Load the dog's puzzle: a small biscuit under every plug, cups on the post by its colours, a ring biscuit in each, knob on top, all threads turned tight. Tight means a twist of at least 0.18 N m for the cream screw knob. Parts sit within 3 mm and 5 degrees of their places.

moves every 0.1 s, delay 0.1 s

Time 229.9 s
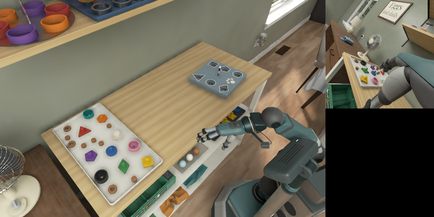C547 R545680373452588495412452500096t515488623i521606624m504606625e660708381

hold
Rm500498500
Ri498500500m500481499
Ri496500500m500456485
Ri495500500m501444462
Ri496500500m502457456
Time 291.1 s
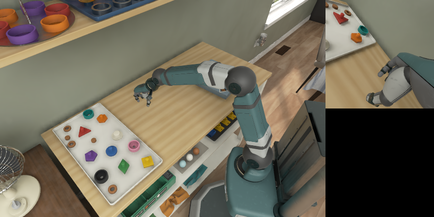C547 R467700451502600503415501553031t515515624i515578626m506544574e560616390

R454504465499492501500
R455504465499493501500
R455504466499493501500
R455504466499493501500
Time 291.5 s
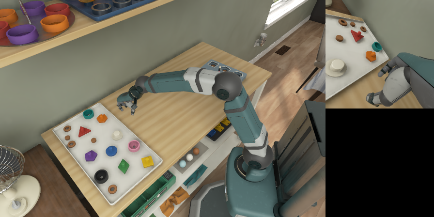C547 R448702437501600502409500542031t515515624i515578626m506544574e550621389

R454505466499493501500
R455506466499493501500
R456508467499493501500
R457509468499494501500
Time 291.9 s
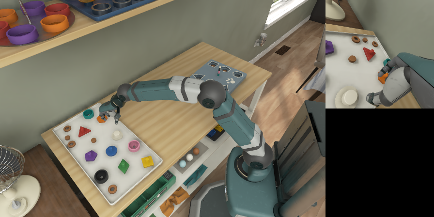C547 R428704423501600501405500532031t515515624i515578626m506544574e537629388

R459510470499495501500
R468510476500496501500
R479510483500497501500
R490505491
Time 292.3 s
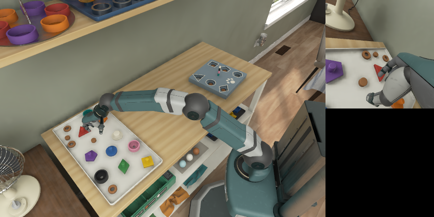C547 R412708411501600500403501525031t515515624i515578626m506544574e525642386

R497501497
R500500499
hold
R500501500t500505500i500494500
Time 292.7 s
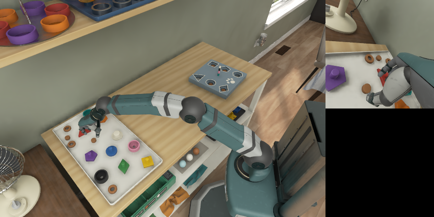C547 R409710408500600500403500524031t515515624i515578626m506544574e523644385

R500508501
R499515501t500505500i500494500
R499520501t500504500i500494500
R499520500t500504500i500494500
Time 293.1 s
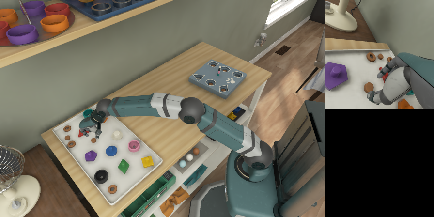C547 R409714409500600500403500524023t515520624i515572626m506544574e523645385

R500516500t500504500i500494500
R500511500t500504500i500493500
R500506500t500504500i500493500
Rt500504500i501493500
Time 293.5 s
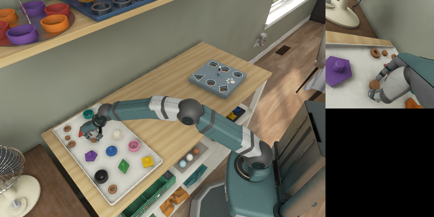C547 R409720409500600500403500524015t515524624i515565626m506544574e521647385

Rt500505500i501493500
Rt500501500i501497499
Rt500505499i501493498m500500499
Rt500507498i501493497m500500497
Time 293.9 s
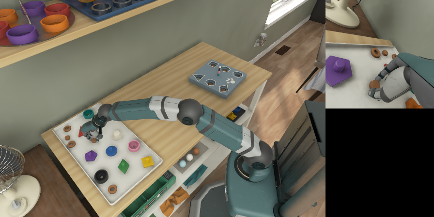C547 R409721409500600500403500524012t515525625i516561626m506544574e521647385

Rt501510498i501492498
Rm500500497
R501498501t501508498m500500497
R506490504m500500497
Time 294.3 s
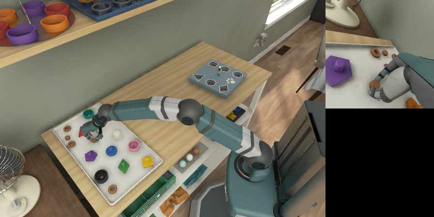C547 R409721409500600500403500524011t515526624i516560626m506544571e521647385

R512481508500501500500
R525478516500504500500m500500497
R536480524500505500500
R543484529500506500500
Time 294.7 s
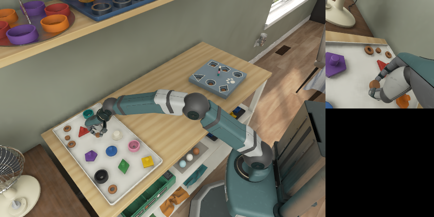C547 R416713414499600500404499527011t516526624i516560626m507544567e526640386

R546489531500507499500m500500497
R546493531500508499500
R547495531500508499500
R547496532500508499500
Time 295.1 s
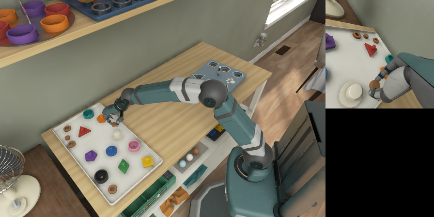C547 R436709426499600500407499537011t516526624i516560626m507544564e540627388

R547496532500508499500
R547497532500509500500
R547497532500509500500
R548497533500509499500
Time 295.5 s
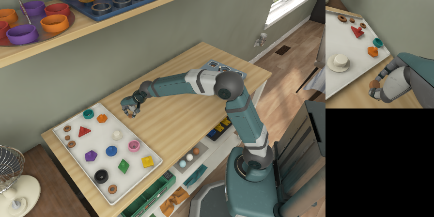C547 R456707439499600500413499549011t516526624i516560626m507544564e552619389

R548497533500510499500
R548497532500510499500
R548496532500510499500
R548496532500511499500
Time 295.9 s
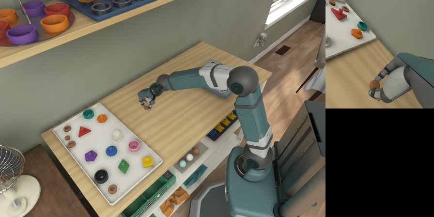C547 R476706453500600500421500561011t516526624i516560626m507544564e563615390

R548497532500511500500
R549497532500511500500
R550497531500511499500
R549497531500511499500
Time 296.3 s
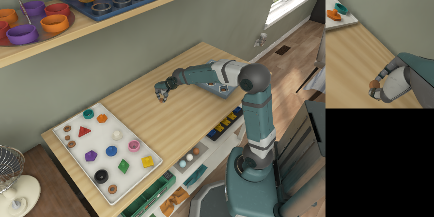C547 R496704465499600500432500574011t516526624i516560626m507544564e571612389

R549497531500512500500
R550496531500512500500
R551497530500512499500
R551497531500512499500
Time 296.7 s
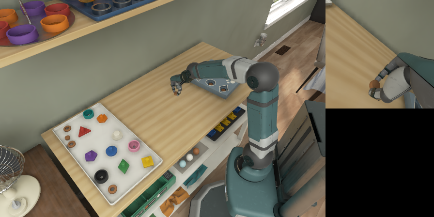C547 R516703478499600500446500584011t516526624i516560626m507544564e577611389

R550497530500512499500
R551496530501512500500
R551496530501512500500
R551497529500512499500
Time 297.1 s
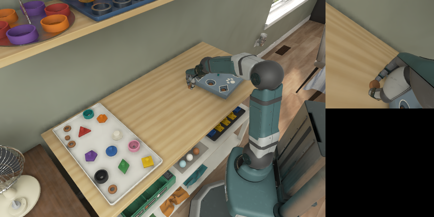C547 R537702490499600500462500593011t516526624i516560626m507544564e582611391

R552497529500511499500
R552497528500511499500
R552497528500511500500
R552497528501511500500
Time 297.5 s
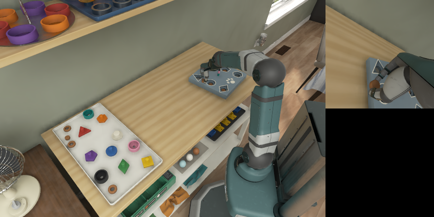C547 R558701502500600499479501598011t516526624i516560626m507544564e585611395

R552497528501511500500
R552496528500510500500
R551497527500510499500
R551498527500509499500
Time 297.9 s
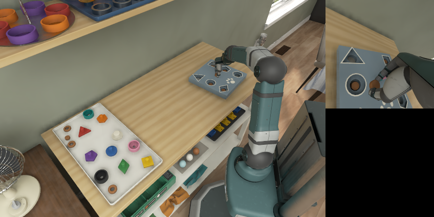C547 R579699514500600500495500600011t516526624i516560626m507544564e589614402

R551498526501509500500
R551500526501509500500
R550501526501508500500
R548505525500508500500
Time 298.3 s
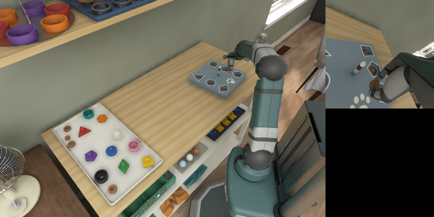C547 R600699525500600500508500600011t516526624i516560626m507544564e594618411

R544511522500507500500
R530521514
R515529507501502499500
R506528502
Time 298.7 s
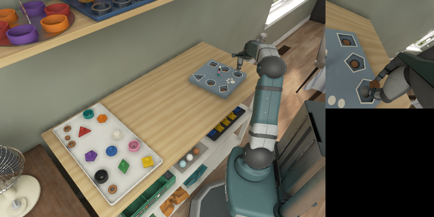C547 R615705533500600499516501599011t516526624i516560626m507544564e600625421

R502521500
R500511499t502507499i501491497
R500504499
hold
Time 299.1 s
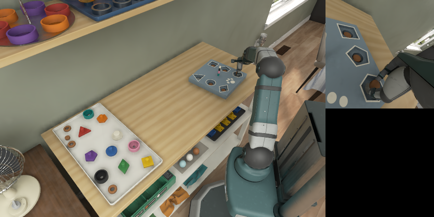C547 R616713534500600500517500599011t516526624i516560626m507544564e601628424

R500500500
Rt500506499i501495499
Rt500502500i500498500
R501500499t500499500i500501500
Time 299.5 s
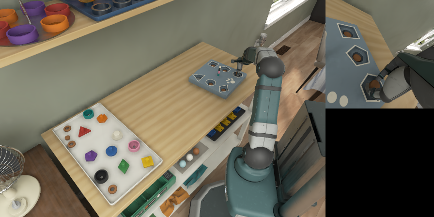C547 R616713534500600500517500599012t517525625i516560626m507544564e601628424

Rt500497500i500503500
R500500500t500495499i500505499
Rt499492499i499513499m500499504
R499498500t499497500i500510500m500500504
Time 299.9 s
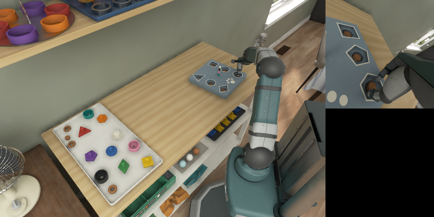C547 R616713533500600500517500599017t517522624i516563626m507544564e601628423

R498488499t499502500i500506500m500500504
R494476496500499500500i500501500m500500506
R482468490500497500500t499503500m500500506
R470468483500495500500
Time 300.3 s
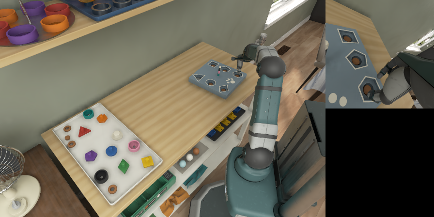C547 R614706532500600500516500599021t516522624i515571625m507543571e600626421

R460474478500494500500
R454483475499492500500
R451491475499491500500
R449496474500491500500
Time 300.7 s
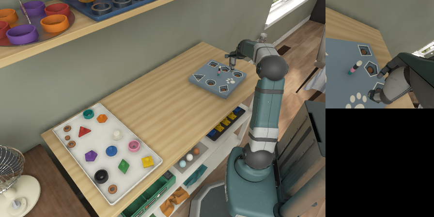C547 R597697523500600500505500600021t515522624i515572625m507544574e595618411

R449500473500491501500
R449501473499491500500
R448503473499490500500
R448503473500489500500
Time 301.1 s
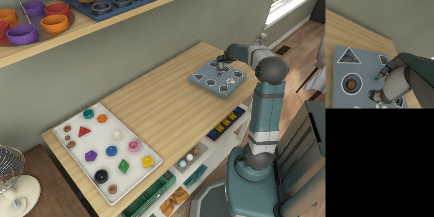C547 R576697511500600500491500600021t515522624i515572625m507544574e590613401

R448503473500489500500
R448502472499489501500
R448502471499489501500
R449502470500489500500
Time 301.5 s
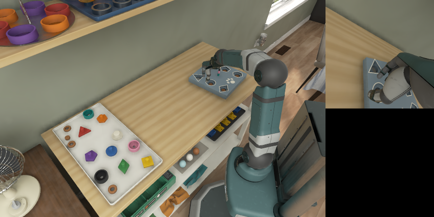C547 R555698499500600500475500597021t515522624i515572625m507544574e586611394

R450503470500488500500
R450503469499488500500
R451502468499488501500
R452502466500488501500
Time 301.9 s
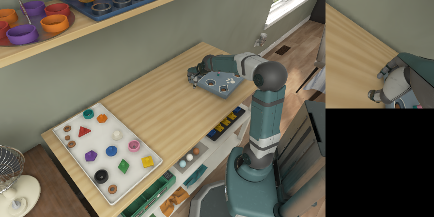C547 R535699486501600500458500591021t515522624i515572625m507544574e583610389

R452503465500488501500
R452503465499488500500
R452502464499487500500
R454502463500487501500
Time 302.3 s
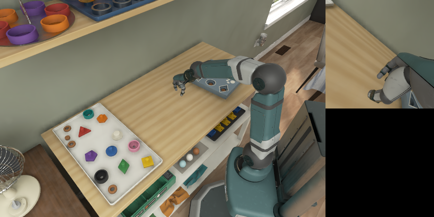C547 R515700472501600500442500582021t515522624i515572625m507544574e581609385

R454502462500488501500
R454503461500488501500
R455503460500488500500
R456502459500488500500
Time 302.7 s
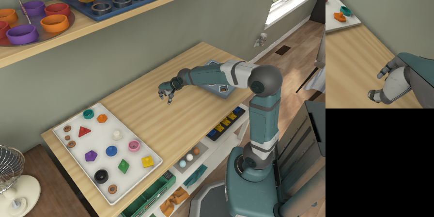C547 R497701456500600500428500570021t515522624i515572625m507544574e577609383

R457502459500488500500
R457503458500488500500
R458503458500488500500
R458503458500488501500
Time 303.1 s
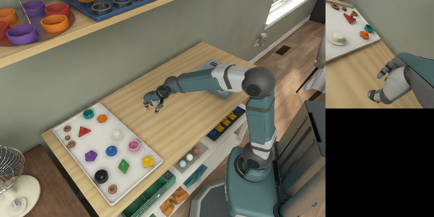C547 R480702439501600500417500555021t515522624i515572625m507544574e572610382

R459502457500489501500
R459502457499489501500
R459503457499489500500
R459504457500489500500
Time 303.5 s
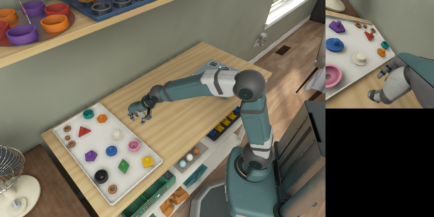C547 R463703422500600500408500540021t515522624i515572625m507544574e565612381

R459505457500490501500
R459506458499491501500
R460508460499491500500
R463510463500492500500
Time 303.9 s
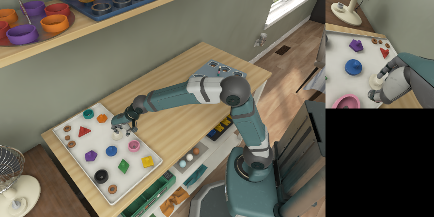C547 R446706404500600500403500526021t515522624i515572625m507544574e554616379

R471510471500494501500
R479509480500496501500
R489506490
R496502496
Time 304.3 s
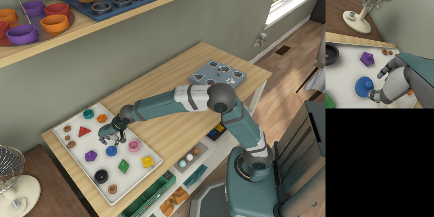C547 R435710394501600500402501518021t515522624i515572625m507544574e544622377

hold
hold
hold
Rt500497501i500505501m499500505
R500500500t500486502i501514502m499504522
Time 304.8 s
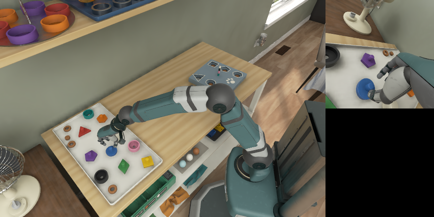C547 R434710393500600500402500518021t515522624i515572625m507544574e543623377

Rt500475501i503525501m497525543
Rt500471498i507527499m499548546
Rt500478497i506520497m500557530
Ri506510497m502539509
